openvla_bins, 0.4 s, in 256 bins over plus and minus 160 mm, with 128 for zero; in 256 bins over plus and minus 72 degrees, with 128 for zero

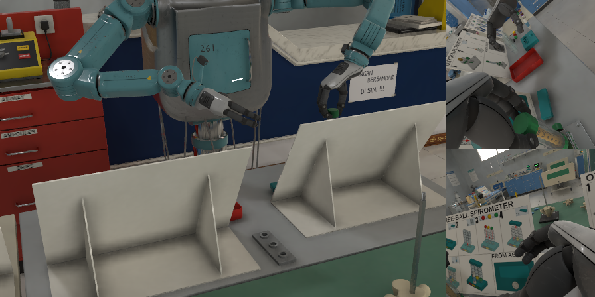R 68 -84 1438, 84 34 41, 29 35 -89, 58, tips 15 10 124, 24 83 125, 6 83 125. L 295 -98 1502, 4 92 38, 84 -24 49, 24, tips 14 -27 124, 24 -66 125, 6 -66 125. Base. Camera 684, -3 -93 -38

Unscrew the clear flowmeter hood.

128 128 128 128 128 128 155 128 128 128 128 128 128 128 128 128 127 128 129 126 85 111 25 128 128 128 128 128 128 128 128 128 128 128 128
